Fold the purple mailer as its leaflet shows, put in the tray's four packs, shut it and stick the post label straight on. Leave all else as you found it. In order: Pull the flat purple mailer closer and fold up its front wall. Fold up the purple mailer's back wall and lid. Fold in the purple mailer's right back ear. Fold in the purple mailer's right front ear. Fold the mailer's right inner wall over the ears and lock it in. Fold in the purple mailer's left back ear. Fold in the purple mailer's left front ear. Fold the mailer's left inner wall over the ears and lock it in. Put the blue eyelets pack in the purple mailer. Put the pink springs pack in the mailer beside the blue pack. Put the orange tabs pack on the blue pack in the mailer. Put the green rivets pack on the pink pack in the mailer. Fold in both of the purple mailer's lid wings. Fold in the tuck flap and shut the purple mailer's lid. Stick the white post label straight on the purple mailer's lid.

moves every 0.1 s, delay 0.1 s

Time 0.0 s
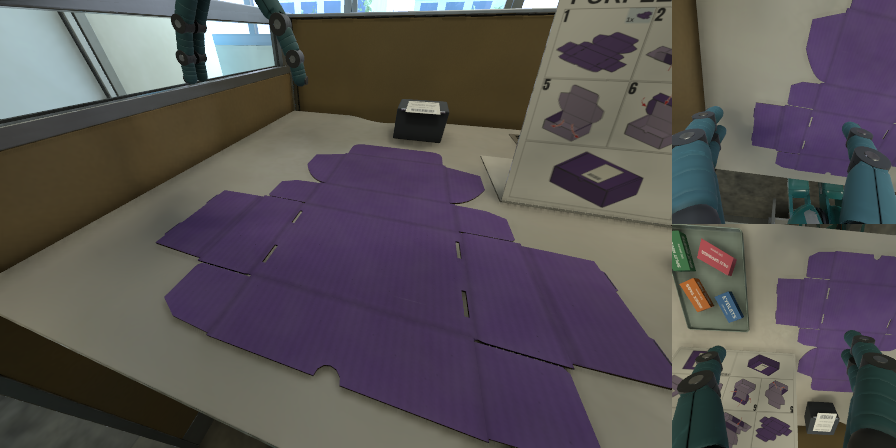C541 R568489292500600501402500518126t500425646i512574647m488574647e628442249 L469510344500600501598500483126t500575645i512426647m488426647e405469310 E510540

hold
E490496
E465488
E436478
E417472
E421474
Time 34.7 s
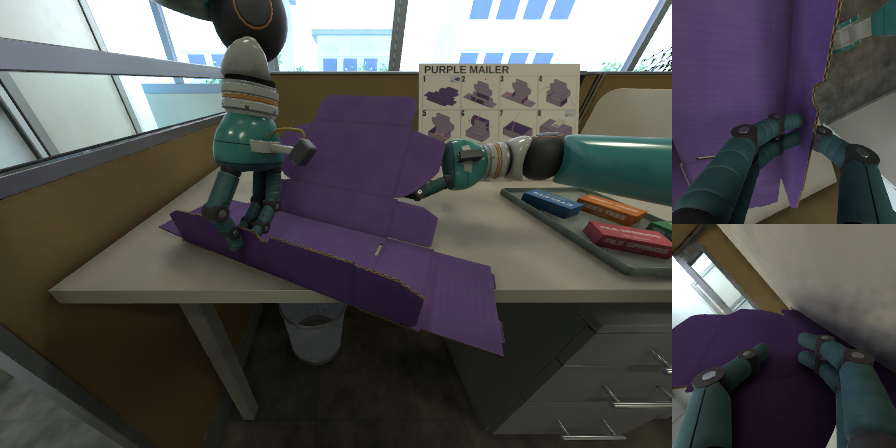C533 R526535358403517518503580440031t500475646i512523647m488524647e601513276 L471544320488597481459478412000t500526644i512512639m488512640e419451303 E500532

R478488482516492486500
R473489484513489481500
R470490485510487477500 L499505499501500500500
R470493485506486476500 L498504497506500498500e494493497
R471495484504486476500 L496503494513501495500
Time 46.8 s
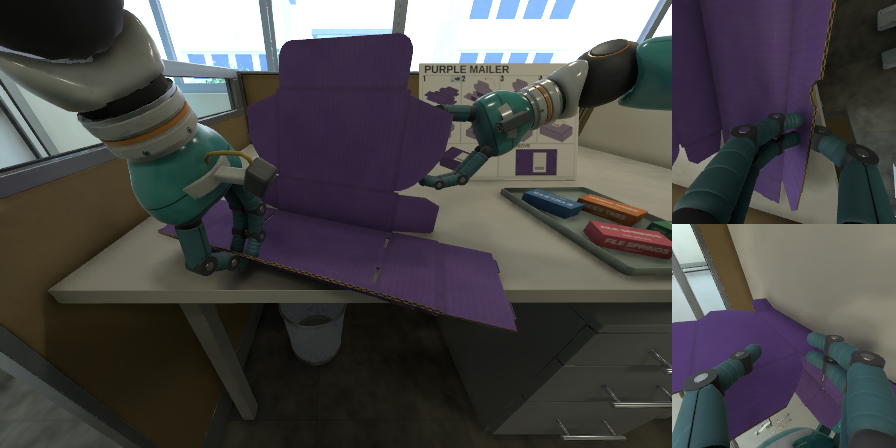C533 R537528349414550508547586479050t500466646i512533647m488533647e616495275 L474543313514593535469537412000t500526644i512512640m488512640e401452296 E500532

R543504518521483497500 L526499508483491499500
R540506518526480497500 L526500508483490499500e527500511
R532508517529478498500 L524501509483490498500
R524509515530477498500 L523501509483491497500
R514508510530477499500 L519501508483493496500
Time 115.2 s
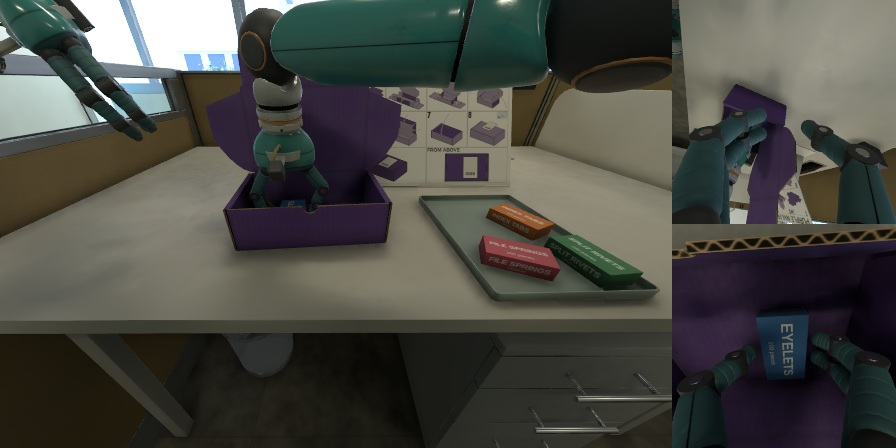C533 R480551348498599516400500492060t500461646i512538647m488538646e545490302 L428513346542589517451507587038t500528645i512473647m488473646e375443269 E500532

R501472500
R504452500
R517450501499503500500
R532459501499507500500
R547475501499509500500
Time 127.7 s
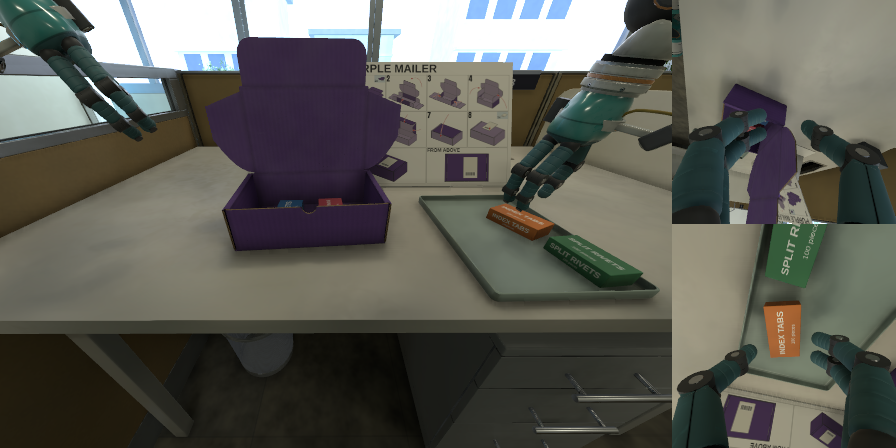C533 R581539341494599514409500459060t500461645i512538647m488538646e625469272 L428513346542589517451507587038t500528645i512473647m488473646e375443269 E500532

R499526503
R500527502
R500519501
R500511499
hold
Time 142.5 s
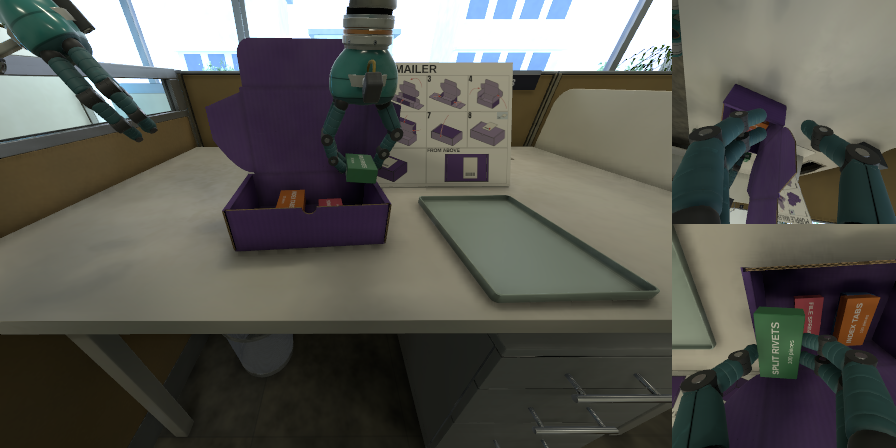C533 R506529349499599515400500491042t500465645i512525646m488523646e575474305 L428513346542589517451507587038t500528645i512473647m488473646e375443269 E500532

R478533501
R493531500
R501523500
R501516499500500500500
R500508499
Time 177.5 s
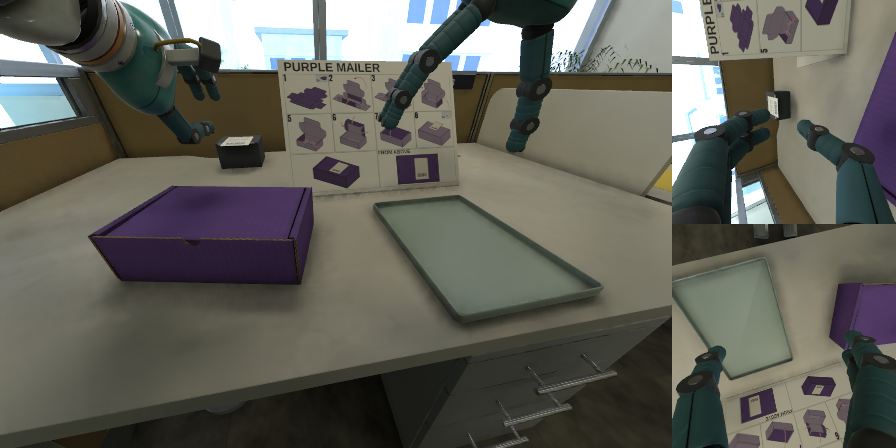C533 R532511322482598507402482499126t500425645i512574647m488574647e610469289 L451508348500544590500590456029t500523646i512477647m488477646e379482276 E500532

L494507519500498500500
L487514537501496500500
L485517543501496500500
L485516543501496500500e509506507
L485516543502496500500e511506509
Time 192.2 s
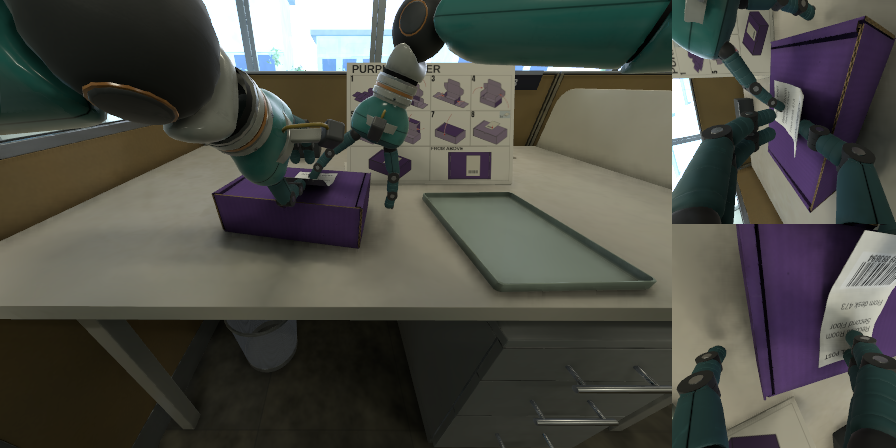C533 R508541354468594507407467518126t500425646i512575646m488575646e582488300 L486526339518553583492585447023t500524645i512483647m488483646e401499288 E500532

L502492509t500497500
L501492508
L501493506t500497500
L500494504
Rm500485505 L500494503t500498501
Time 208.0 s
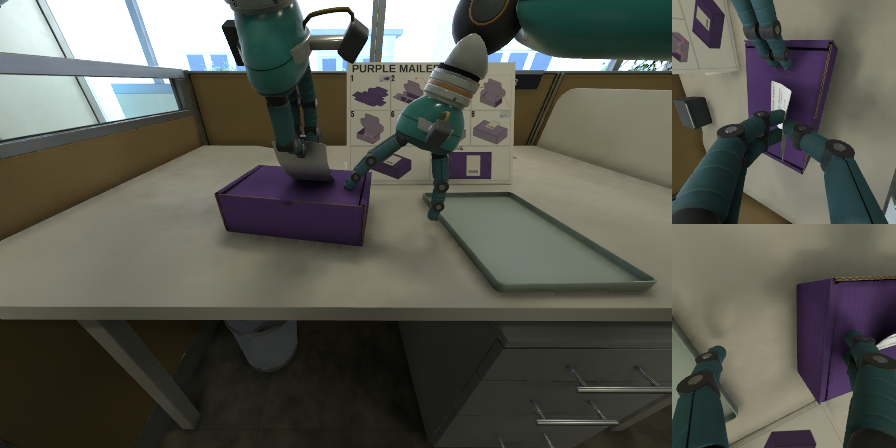C533 R524541342470595506406469518126t500425646i512574647m488574647e600488292 L487518335507587550488550414000t500506645i512495647m488494646e412488298 E500532

L502485512500502500500
L502485517500502500500
Rm500491503 L503490519
L504495521
L504500522
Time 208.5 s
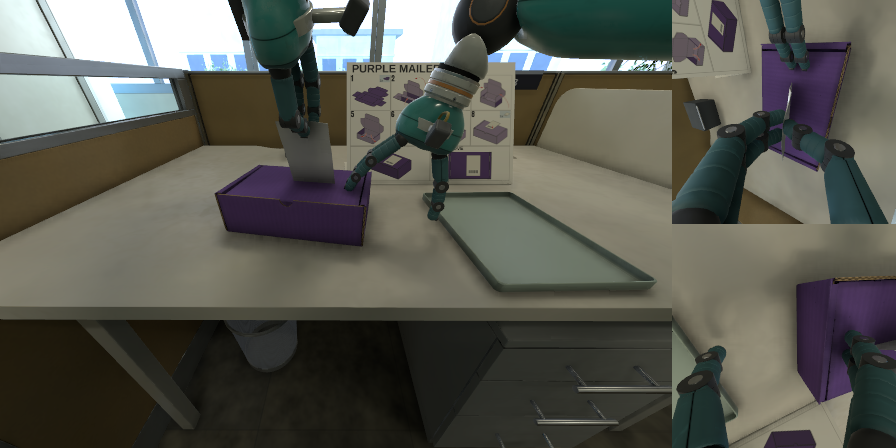C533 R524541342470595506406469518126t500425646i512574647m488574647e600488292 L488512341508587549486550415000t500506645i512495647m488494646e414484300 E500532

L503506519
Ri500496501 L502512512501500500500
L500517501502500500500
L498519493
L497520489502500499500e491510494
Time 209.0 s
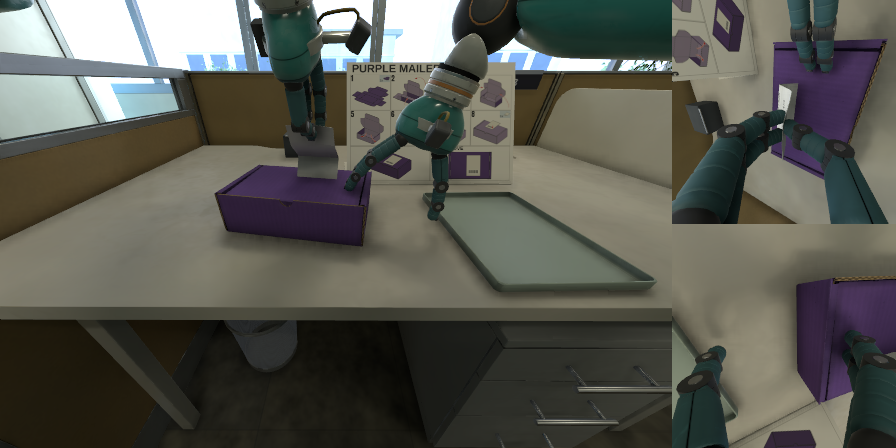C533 R524541342470595506406469518126t500425646i512574646m488574646e600488292 L490516349508586550486551415000t500506645i512495646m488494645e416486300 E500532

L498520489
L498520490501500500500
Rm500490503 L498518492
Ri500496502 L499514494
L499511496
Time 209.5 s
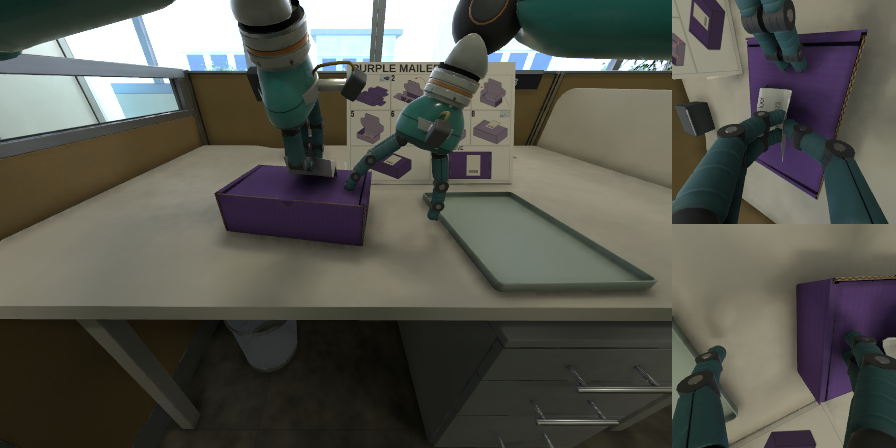C533 R524541342470595506406469518126t500425646i512574646m488574646e600488292 L489526343508585553486553416000t500506645i512495646m488494645e412492297 E500532

L499509496
L499507495
hold
L500502499
Rm500491504
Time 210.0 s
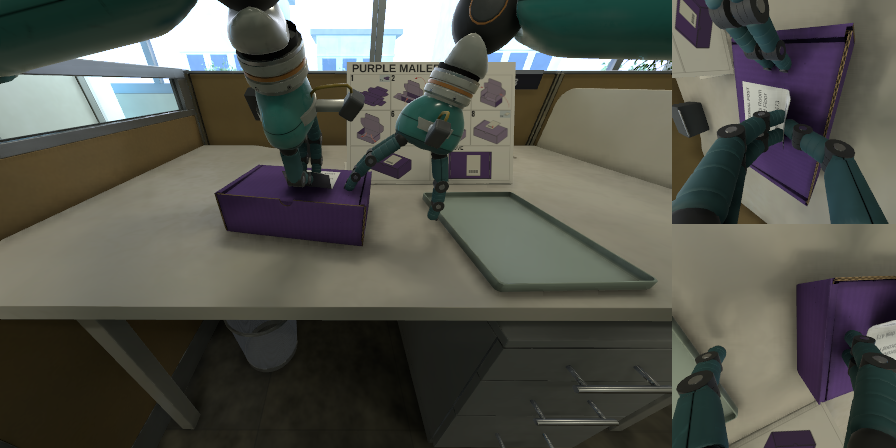C533 R524541342470595506406469518126t500425646i512574647m488574646e600488292 L488530341508585553486553417000t500506645i512495646m488494645e411494296 E500532

hold
L500501500t500483491i500515493m500512494
Rm500490504 Lt500494497i500505498m500504498
Lt500501500i500499500m500499500
Lt500502500i500498500m500498500
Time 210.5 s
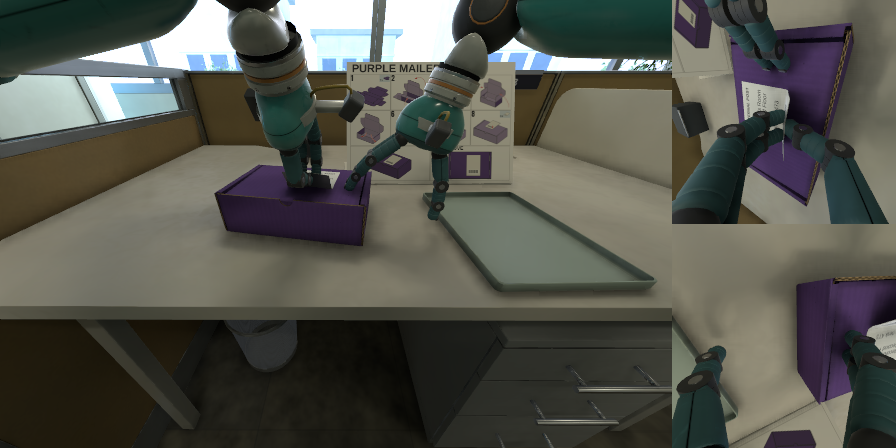C533 R524541342470595506406469518126t500425646i512574647m488574647e600488292 L488530341508585553486553417000t500506645i512495647m488494646e411494296 E500532

Lt500503500i500497500m500497500
Lt500504500i500496500m500496500
Lt500510500i500490500m500492501
Rm500490503 Lt500511500m500493501
Lt500510500m500494501
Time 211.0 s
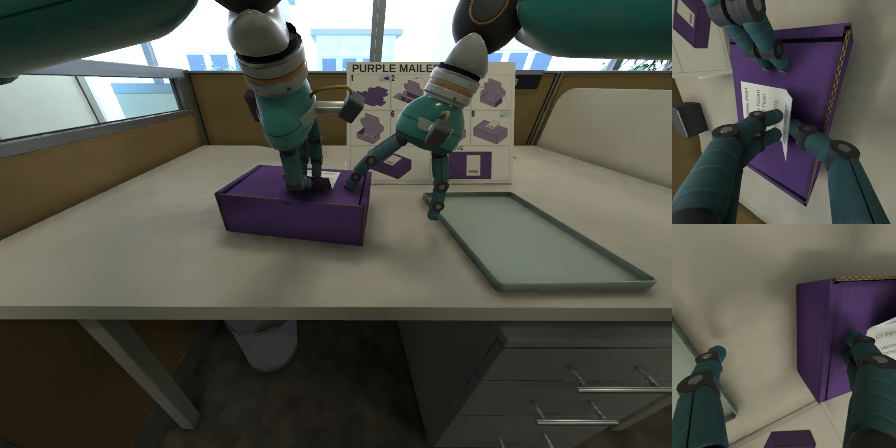C533 R524541342470595507406469518126t500425646i512574647m488574647e600488292 L488530340508585552486553416006t500513645i512490647m488489646e411494296 E500532

Lt500507500
hold
Ri500496501 Lt500501500
hold
Lt500499500
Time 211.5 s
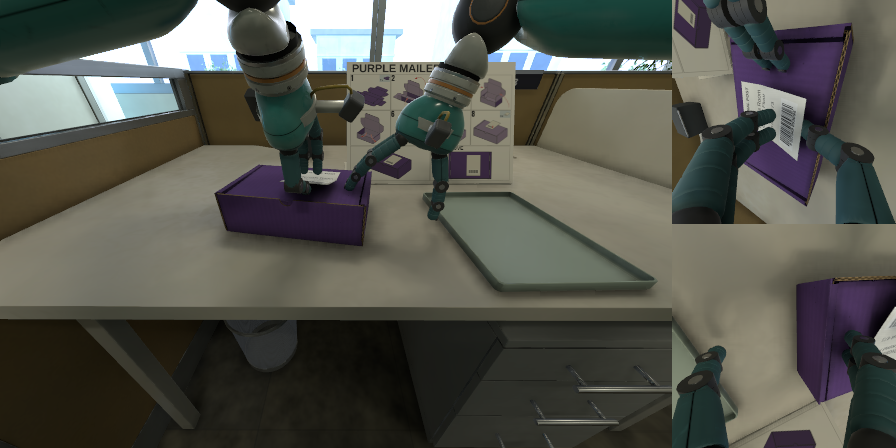C533 R524541342470595506406469518126t500425646i512574647m488574647e600488292 L488530340508585553486553416022t500523645i512483647m488484647e411494296 E500532

Lt500498500
Lt500497500
L499500499t500497500
L499500497t500497500
L499500496
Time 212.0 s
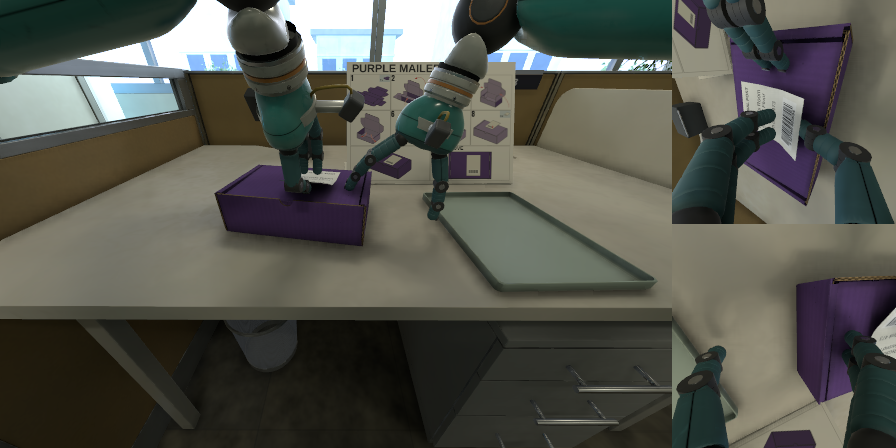C533 R524541342470595506406469518126t500425646i512574646m488574646e600488292 L488530340508585553486553416020t500520645i512483647m488483647e411494296 E500532

L499500496t500499500
hold
Ri500497502
Lt500502501
hold
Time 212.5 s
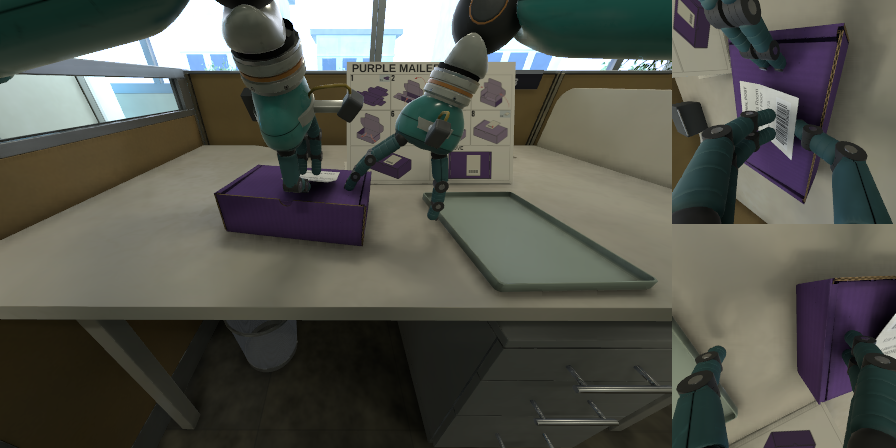C533 R524541342470595506406469517126t500425646i512574646m488574646e600488292 L488530339508585553486553417016t500516645i512483647m488483647e411494295 E500532

hold
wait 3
Ri500496501m500490504
hold
hold
R501502500499499497500e496494504
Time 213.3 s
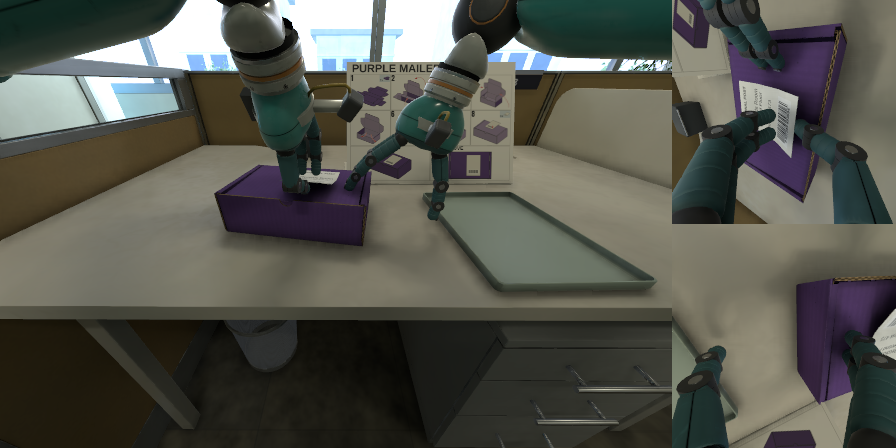C533 R524541342470595506406469518126t500425646i512574647m488574647e600488292 L488530339508585552486553416018t500518646i512483647m488483647e411494295 E500532

R501496501
R500491506
R497487511i500501500m500493502
R491488518i500503499m500498500
R485494523m500506498
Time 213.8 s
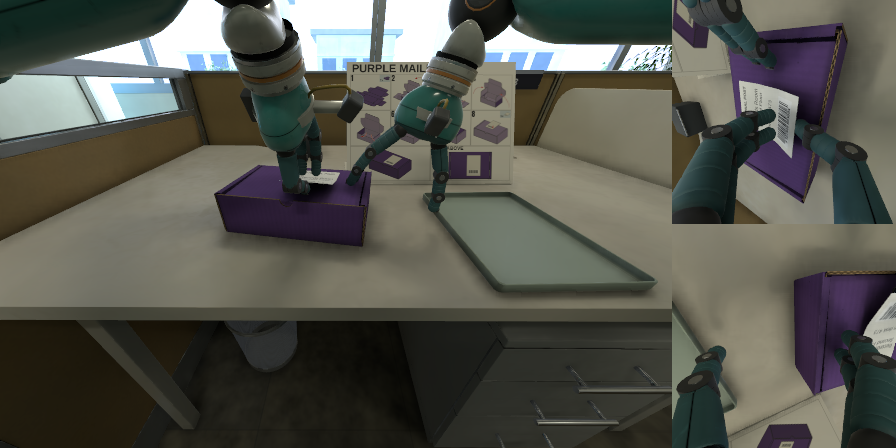C533 R524537344472596505406471517126t500425646i512571648m488566650e598485294 L488530339508585552486553416018t500518646i512483647m488483647e411494295 E500532

R482497525m500509497
R481498524
R478504518500500499500
R477510511
R485512506
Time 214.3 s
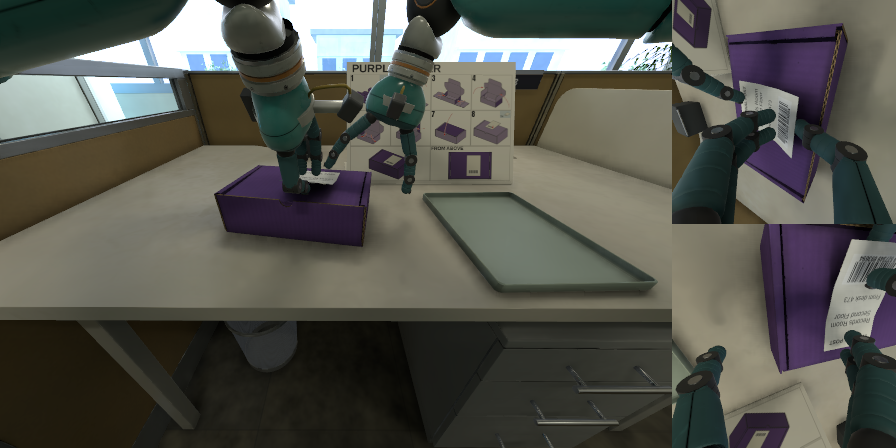C533 R514536356473596505405472517126t500425646i512574647m488573647e582484301 L488530339508585552486553416018t500518646i512483647m488483647e411494295 E500532

R495513502
R500513500
R501512499
R500514499 L500501501
R499514500m500497501
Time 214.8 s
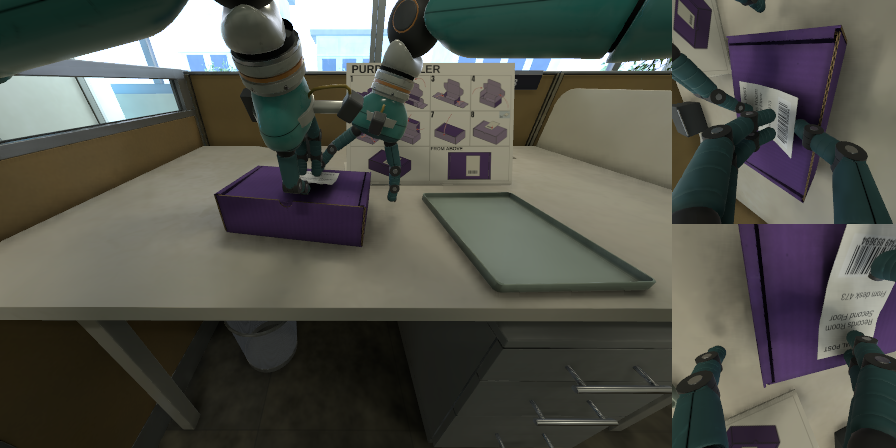C533 R510541358472596506406471517126t500425645i512576646m488577646e578486302 L488530339508585553486553416018t500518646i512483647m488483647e410494295 E500532

R499513499i500496502m500495502
Ri500493503m500492503
Ri500492504m500491504
Ri500491504m500489504
Ri500490505m500489505
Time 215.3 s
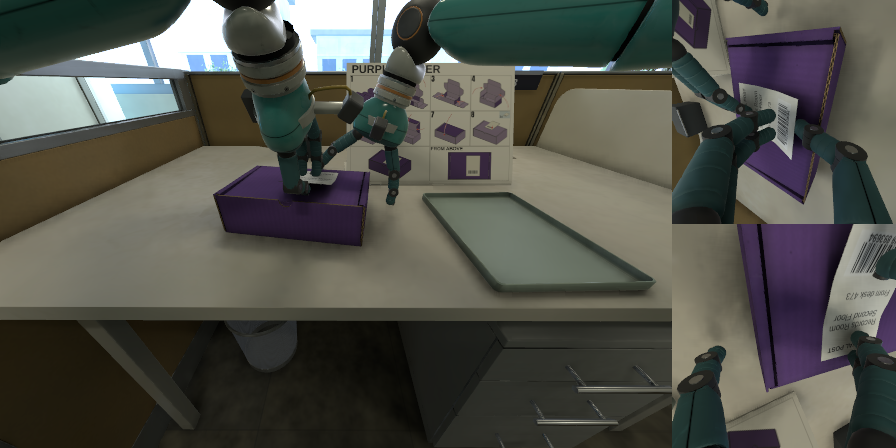C533 R510542358469595506407468516126t500425645i512579644m488579644e579488301 L488530339508585552486553416018t500518646i512483647m488483647e411494295 E500532

Ri500489504m500488505 L499500499
Ri500488504m500487505 L499500498
Ri500488504m500487505 L499501497
Ri500488505m500486505 L499501497
Ri500488505m500486505
Ri500487505m500485505
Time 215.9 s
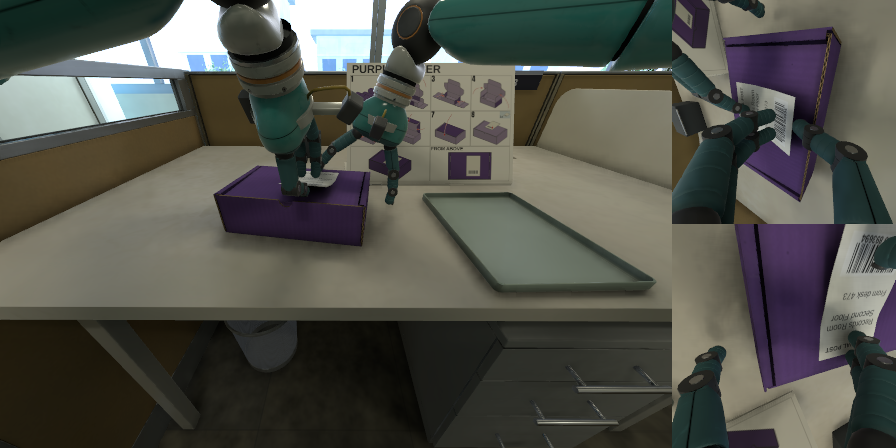C533 R509541359468595507407468516126t500425646i512577645m488577645e579488301 L488530337508585553486553416018t500518646i512483647m488483647e410495295 E500532

Rm500485506
Ri500486505m500485506
Rm500485506
Ri500486505m500484506 L500500499
Rm500484505 L499500497
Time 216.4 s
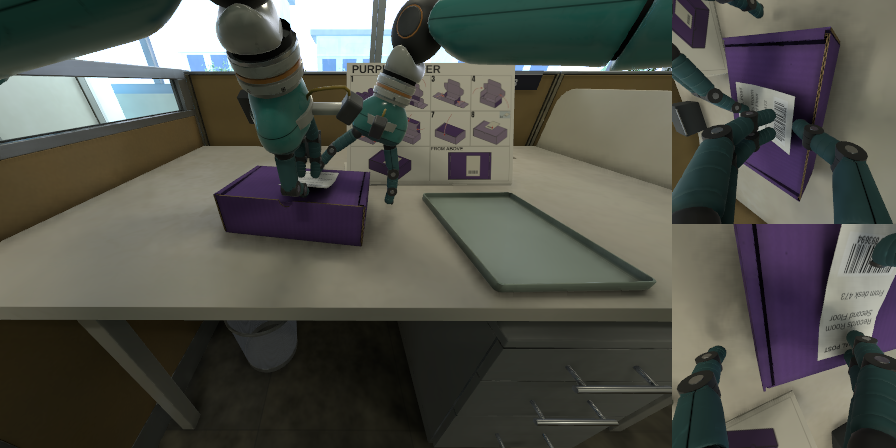C533 R509541359468595507407468516126t500425646i512575646m488576646e579488301 L488530337508585553486553416018t500518646i512483647m488483647e410495295 E500532

Ri500486505m500484505 L499500496
Rm500484505 L499500496
Rm500484505 L499500498
Ri500486505m500484505
hold
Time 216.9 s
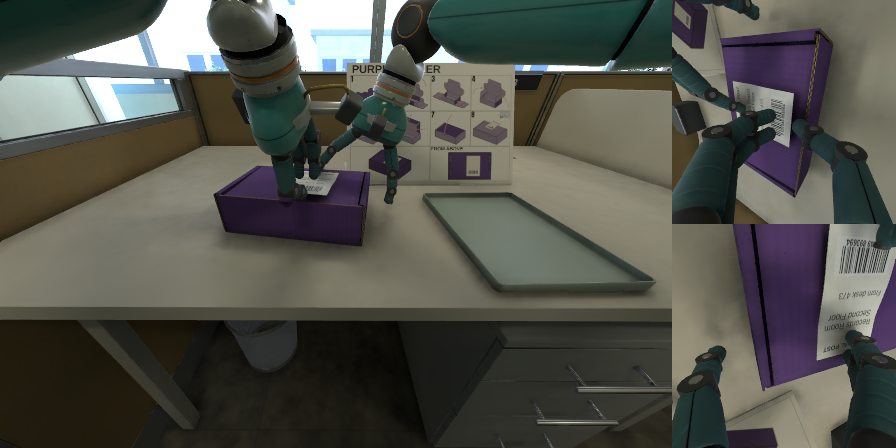C533 R509541359468595507407467516126t500425646i512575646m488575646e579487301 L487530335508585553486553416018t500518646i512483647m488483647e410495295 E500532

hold
R502506499498499494500m500483505 L493483499499501500500
R501499499i500486504 L484467498498501499500
R501495496 L474464502497500498500
R501493492 L467472506497501497500e468478490
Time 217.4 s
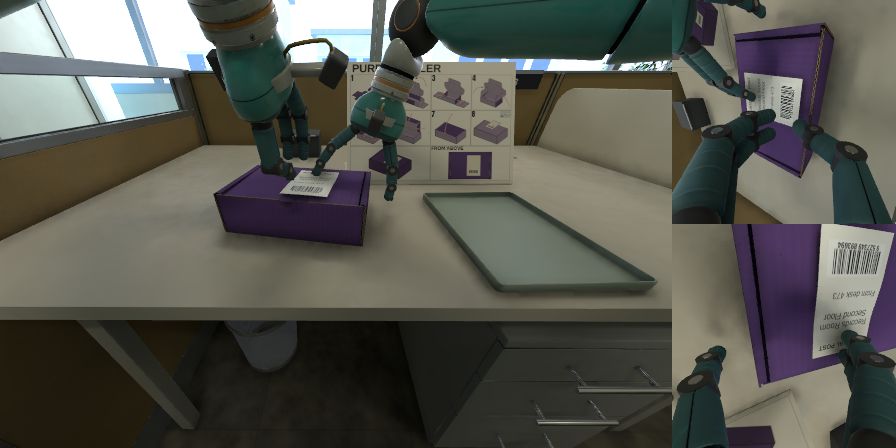C533 R509539358470595506406469516126t500425646i512569649m488568649e578486302 L483521334510585551486552416018t500518646i512483647m488483647e407491294 E500532

R500494484i500495501m500493502 L462478511498501497500
R498497478i500503499m500499500 L459484513498501497500
R497501479i500510497m500505499e509499497 L458489514497501497500
R497505483i500511497m500512497 L457493514497500498500
R498510489i500509497m500512496 L457495515498500498500
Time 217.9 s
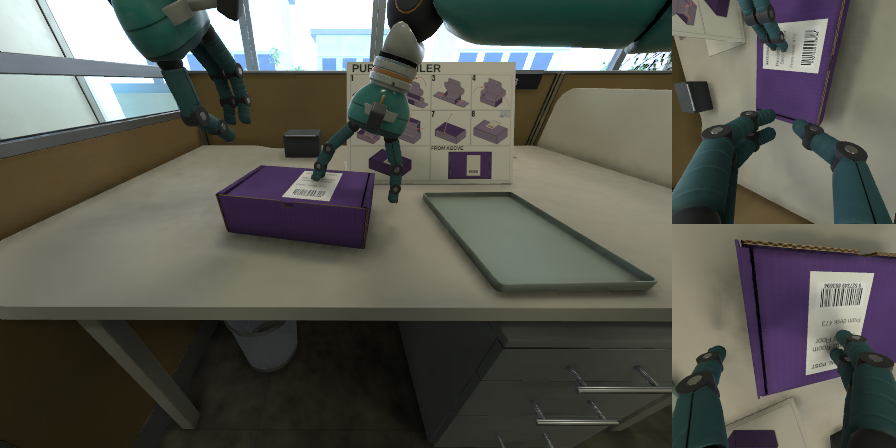C533 R508538349473596505405472516123t500425646i512567649m488563650e582486301 L461511340515587547487549414018t500518646i512483647m488483647e388482285 E500532

R499515495 L460496514498501498500
R500515498m500505498 L476498509
R500516499 L492500503
R500514499
R500510499498499497500i500496502m500495502 L500501501
